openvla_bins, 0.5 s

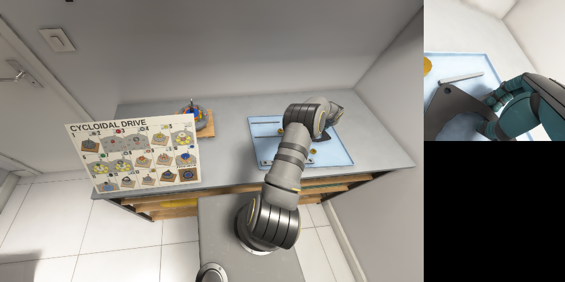R 552 -63 844, 0 55 84, 88 -39 26, 24, tips 13 21 105, 20 58 105, 5 58 105. Base. Head -6 57. Camera 690, 0 -55 -83

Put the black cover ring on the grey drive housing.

128 128 128 128 128 128 0 128 135 128 128 122 128 128 121 128 128 128 128 128 128
